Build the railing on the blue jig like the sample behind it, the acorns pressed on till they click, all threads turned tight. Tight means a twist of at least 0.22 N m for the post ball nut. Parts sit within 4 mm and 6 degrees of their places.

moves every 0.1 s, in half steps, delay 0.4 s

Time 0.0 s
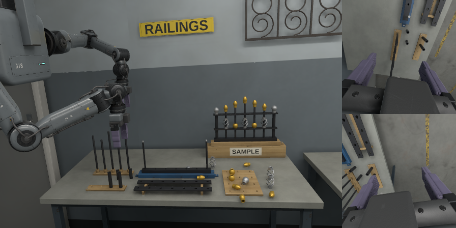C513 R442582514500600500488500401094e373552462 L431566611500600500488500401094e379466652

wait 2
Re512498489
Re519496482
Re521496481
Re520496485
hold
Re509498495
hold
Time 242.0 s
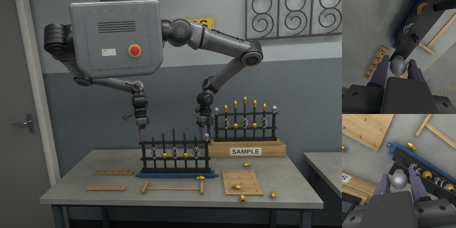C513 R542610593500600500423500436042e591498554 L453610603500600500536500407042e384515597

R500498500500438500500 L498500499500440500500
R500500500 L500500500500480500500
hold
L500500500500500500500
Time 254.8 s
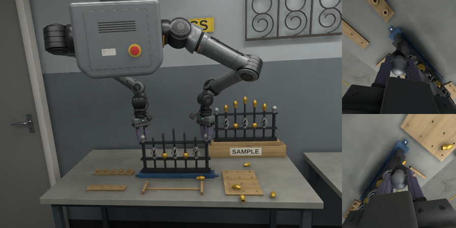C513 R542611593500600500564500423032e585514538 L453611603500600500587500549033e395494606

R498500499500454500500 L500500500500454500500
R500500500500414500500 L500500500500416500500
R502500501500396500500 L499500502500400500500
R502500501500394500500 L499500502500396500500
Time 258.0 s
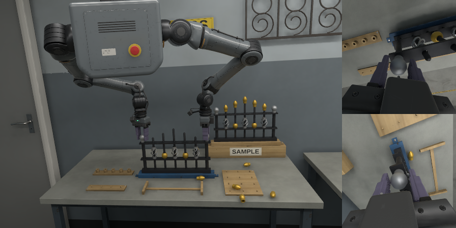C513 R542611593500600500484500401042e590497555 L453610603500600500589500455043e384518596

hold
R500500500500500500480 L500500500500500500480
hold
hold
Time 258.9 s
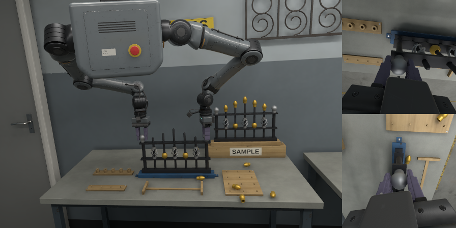C513 R542611593500600500511500401033e590497555 L453611603500600500598500481033e384519595

R500500500500586500500 L503500500500582500500
R500500500500602500500 L503500500500602500500
R500500500500606500500 L503500500500606500500e509464520
R500500500500608500500 L503500500500606500500
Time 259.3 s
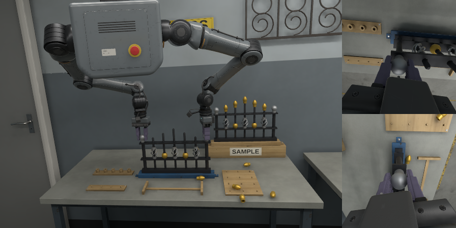C513 R542611593500600500504500400032e590497555 L453611603500600500597500474033e384519595

R500500500500608500500 L503500500500606500500
R500500500500606500500 L503500500500606500500
R500500500500606500500 L503500500500606500500e518458519
R500500500500608500500 L503500500500606500500
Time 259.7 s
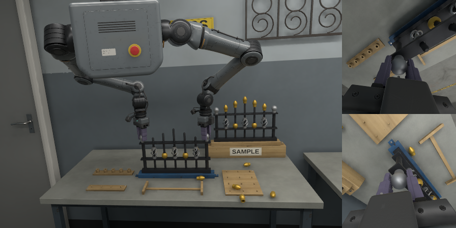C513 R542611592500600500433500425032e590498554 L453611603500600500553500415033e385514598

R500500500500608500500 L503500500500604500500
R500500500500608500500 L503500500500604500500
R500500500500608500500e497512488 L503500500500606500500
R500500500500606500500 L501500498500606500500
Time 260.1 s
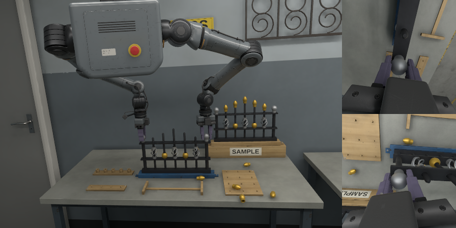C513 R542611592500600500401500486032e590499553 L453611603500600500486500401033e388506602

R500500500500606500500 L501500498500606500500e512484504
R500500500500608500500 L501500498500604500500e503500500
R500500500500608500500 L501500498500604500500e498506499
R500500500500606500500 L501500498500604500500e504496501
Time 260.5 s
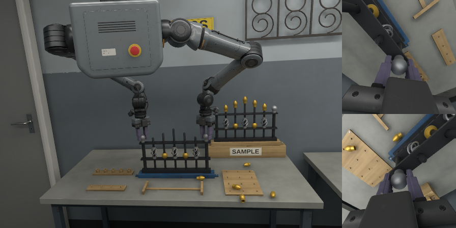C513 R542611593500600500429500571032e590500552 L453611603500600500414500449033e393498605

R500500500500606500500 L501500498500604500500e504496501
R500500500500608500500 L501500498500606500500e498504499
R500500500500608500500 L501500498500606500500e498504499
R500500500500608500500 L501500498500604500500e500500500
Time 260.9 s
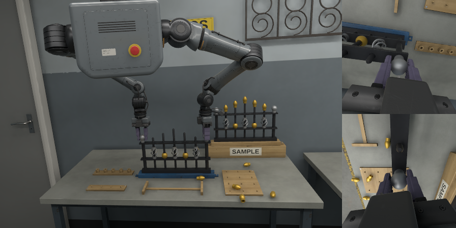C513 R542611593500600500502500600032e590502549 L453611603500600500403500525033e394496605

R500500500500606500500 L501500498500604500500e500500500
R500500500500606500500 L501500498500606500500e500502500
R500500500500608500500 L501500498500606500500e498502499
R500500500500608500500 L500500500500604500500e500500500
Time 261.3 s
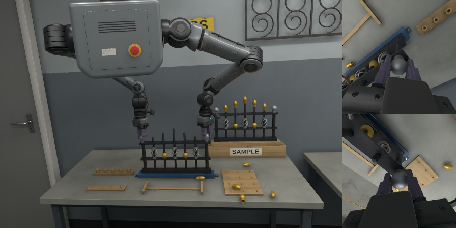C513 R542611593500600500574500567032e589505547 L453611603500600500451500587033e394496605

R500500500500608500500 L500500500500604500500e500498500
R500500500500606500500 L500500500500604500500
R500500500500600500500 L500500500500598500500
R500500500500562500500 L500500500500560500500
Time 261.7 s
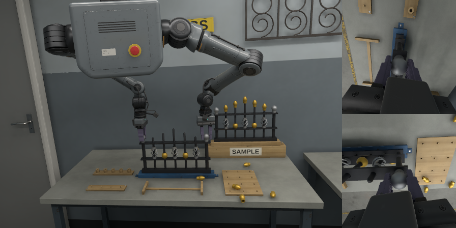C513 R542611593500600500600500492032e588508543 L453611603500600500528500596033e394496605

R500500500500522500500 L500500500500522500500
hold
hold
R500500500500500500510 L500500500500500500510
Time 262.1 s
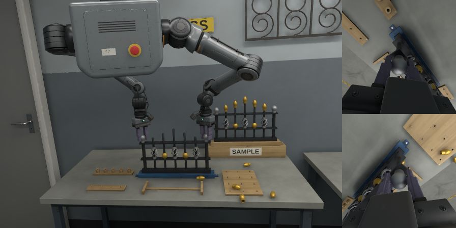C513 R542611593500600500568500427032e585513539 L453611603500600500585500553033e397493606

hold
hold
hold
hold
hold
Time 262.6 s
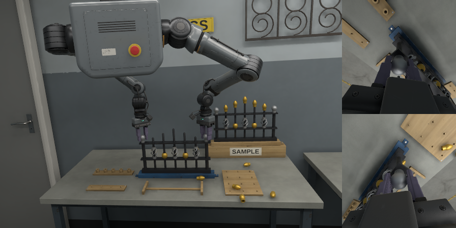C513 R542611593500600500565500424032e585514538 L453611603500600500587500550033e398492606

R500500500500492500500 L500500500500492500500
R500500500500454500500 L500500500500458500500
R500500500500414500500 L500500500500422500500
R500500500500396500500 L502498501500406500500
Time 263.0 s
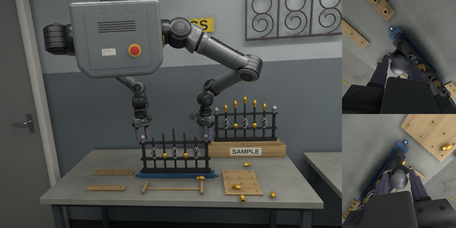C513 R542611593500600500565500424042e585514538 L453611603500600500587500550043e398492606

R500500500500394500500 L500500500500402500500
R500500500500394500500 L500500500500402500500
R500500500500394500500 L500500500500402500500
R500500500500392500500 L500500500502402501500
